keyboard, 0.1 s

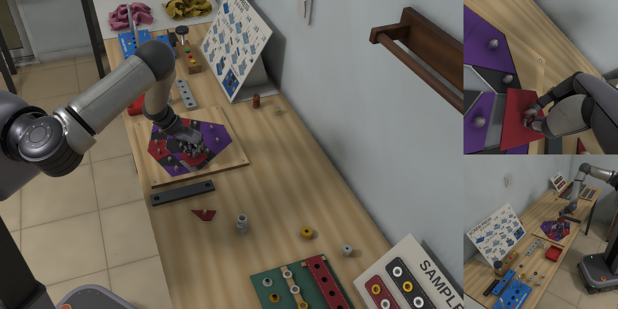R -125 952 1027, 1 100 -1, 100 -1 -9, 2, tips 12 28 105, 13 49 106, 5 37 58, -8 35 52. Base. Camera 1002, -1 68 73, 100 1 0

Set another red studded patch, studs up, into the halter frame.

> f1 x2
